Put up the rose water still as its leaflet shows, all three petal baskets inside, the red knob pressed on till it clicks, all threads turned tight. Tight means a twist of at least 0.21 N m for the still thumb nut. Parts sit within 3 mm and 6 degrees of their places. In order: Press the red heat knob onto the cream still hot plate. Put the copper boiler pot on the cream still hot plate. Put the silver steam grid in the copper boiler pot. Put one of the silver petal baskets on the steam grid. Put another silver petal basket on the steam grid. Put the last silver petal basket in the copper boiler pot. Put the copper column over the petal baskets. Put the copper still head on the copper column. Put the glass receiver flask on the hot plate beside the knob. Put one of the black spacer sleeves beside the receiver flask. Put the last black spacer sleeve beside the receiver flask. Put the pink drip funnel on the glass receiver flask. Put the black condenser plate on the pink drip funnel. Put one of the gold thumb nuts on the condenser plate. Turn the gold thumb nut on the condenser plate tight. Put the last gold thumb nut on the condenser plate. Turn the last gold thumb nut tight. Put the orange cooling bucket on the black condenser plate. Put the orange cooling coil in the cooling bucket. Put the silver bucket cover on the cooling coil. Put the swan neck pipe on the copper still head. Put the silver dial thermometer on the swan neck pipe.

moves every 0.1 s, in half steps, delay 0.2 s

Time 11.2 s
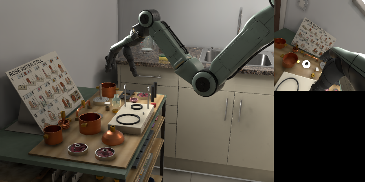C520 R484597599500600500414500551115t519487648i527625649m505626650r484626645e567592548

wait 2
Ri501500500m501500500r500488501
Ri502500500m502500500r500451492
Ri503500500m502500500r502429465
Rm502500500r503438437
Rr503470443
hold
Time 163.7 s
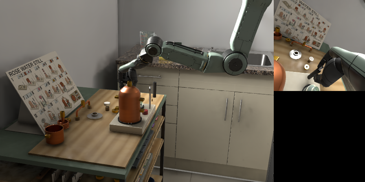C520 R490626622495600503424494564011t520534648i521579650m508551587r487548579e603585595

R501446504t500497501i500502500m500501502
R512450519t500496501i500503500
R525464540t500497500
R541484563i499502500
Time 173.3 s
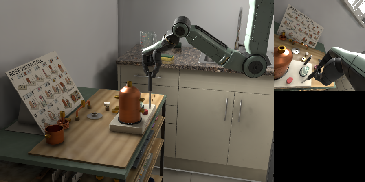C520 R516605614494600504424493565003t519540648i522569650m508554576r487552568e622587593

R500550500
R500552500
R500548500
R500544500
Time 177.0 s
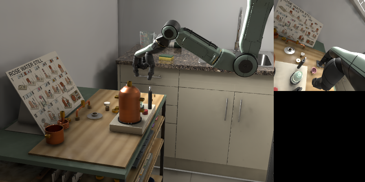C520 R507611631496600502424495564034t519519648i519593650m508553589r487549580e614587594

R469576556
R476578542
R483570528502500499500
R493560514
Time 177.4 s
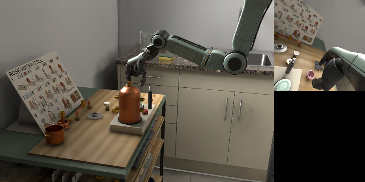C520 R499624644498600501424497564035t519519648i520593650m508553589r487549580e606585599

R498548505
R500534500
R500522500
R500514500
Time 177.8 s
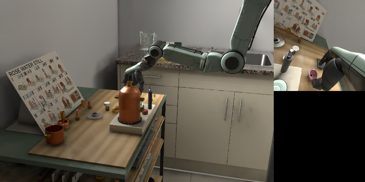C520 R497638649498600502424498564035t519519648i520593650m508553589r487549580e604585600

R500508500
R500506500
hold
hold
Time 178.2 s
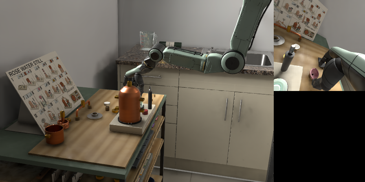C520 R497640649498600502424497564035t519519648i520593650m508553589r487549580e604585600

hold
R500510500
R500520500
R500524500
R500524500
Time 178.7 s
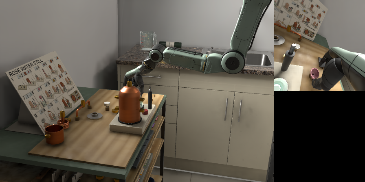C520 R497641649498600502424497564035t519519648i520593650m508553589r487549580e604585600

R500520500
R500512500
R500506500
hold
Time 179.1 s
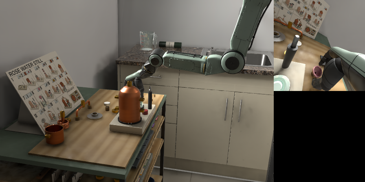C520 R497647649498600502424497564035t519519648i520593650m508553589r487549580e604585600

hold
Rt501503500i500499500
Rt501506500i500495500
hold
Rt500504500
